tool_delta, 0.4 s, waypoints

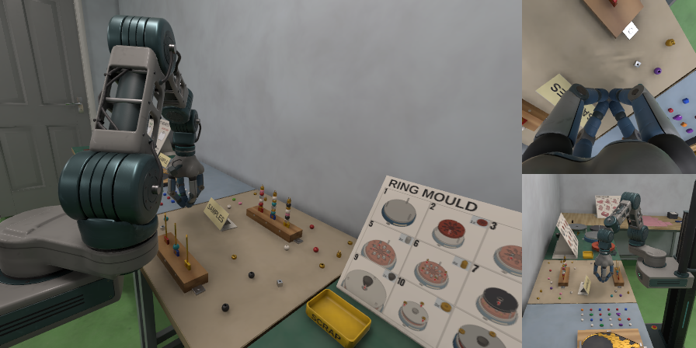R -220 357 758, 0 100 1, -64 -1 77, 8, tips 0 -14 157, 14 0 158, 0 13 157, -13 0 158. Base. Camera 442, 2 31 95, 100 -7 0

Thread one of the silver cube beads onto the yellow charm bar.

R534412469500501505492t500503499i492500496m500494497r509500496 B500500500
